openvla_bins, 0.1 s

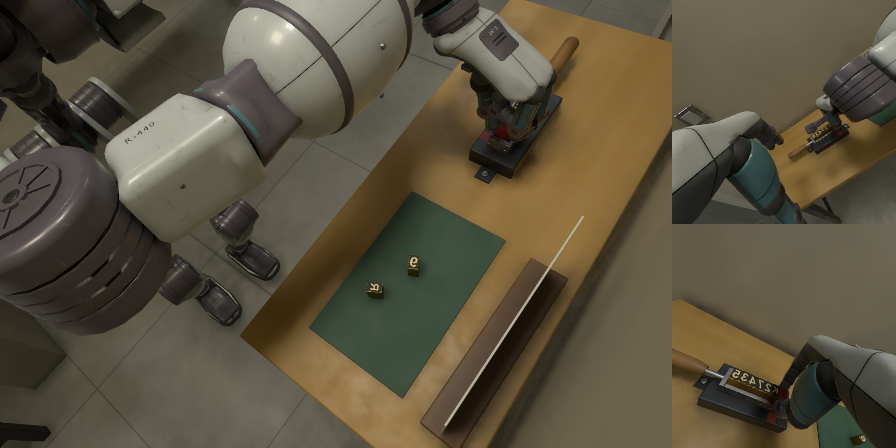R 231 -135 613, 23 48 84, 67 55 -50, 4, tips 22 42 152, 24 76 155, 9 56 80. L 175 -428 565, 18 46 87, -76 -50 41, 119, tips 21 14 152, 30 -128 154, 6 -130 154. Camera 582, -18 -46 -87

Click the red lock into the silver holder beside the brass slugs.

128 128 128 128 128 128 0 128 128 128 128 128 128 128 128 128 128 128 128 128 128 128 255 128 128 128 128 128 128 128 128 128
